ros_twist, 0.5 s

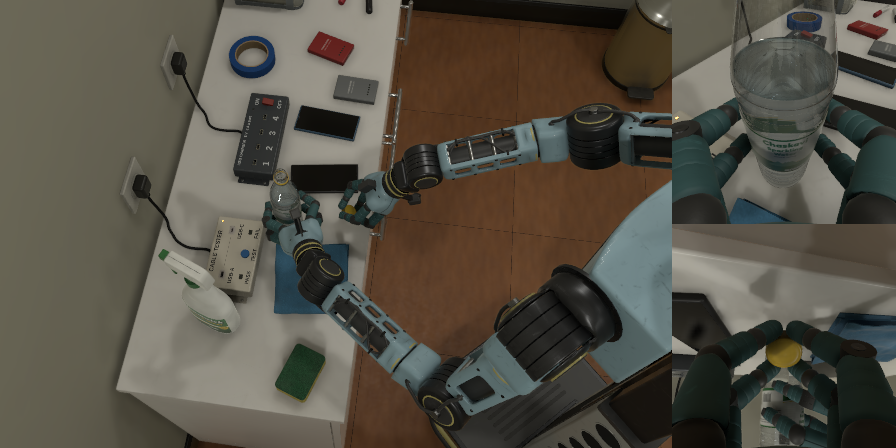R 530 217 45, 33 51 -79, -85 53 -1, 2, tips 19 -9 130, 19 10 130, -19 11 131, -19 -11 130. L 599 327 81, 90 -23 -38, -25 -97 0, 50, tips 19 33 131, 19 -34 131, -19 -34 131, -19 33 131. Camera 22 589 1314, 36 -23 -90, -58 -81 -2

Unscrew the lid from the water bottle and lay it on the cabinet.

right_twist: {linear: {x: 0.000, y: -0.002, z: -0.023}, angular: {x: 0.01, y: 0.00, z: -0.02}}
right_gripper: {position: 0.000}
right_thumb: {thumb_x: 0.000, thumb_y: 0.000, thumb_z: 0.000}
right_index: {index_x: 0.000, index_y: 0.000, index_z: 0.000}
right_middle: {middle_x: 0.000, middle_y: 0.000, middle_z: 0.000}
right_ring: {ring_x: 0.000, ring_y: 0.000, ring_z: 0.000}
left_twist: {linear: {x: 0.000, y: 0.000, z: 0.000}, angular: {x: 0.00, y: 0.00, z: 0.00}}
left_gripper: {position: 0.036}
left_thumb: {thumb_x: 0.000, thumb_y: 0.000, thumb_z: 0.000}
left_index: {index_x: 0.000, index_y: 0.000, index_z: 0.000}
left_middle: {middle_x: 0.000, middle_y: 0.000, middle_z: 0.000}
left_ring: {ring_x: 0.000, ring_y: 0.000, ring_z: 0.000}
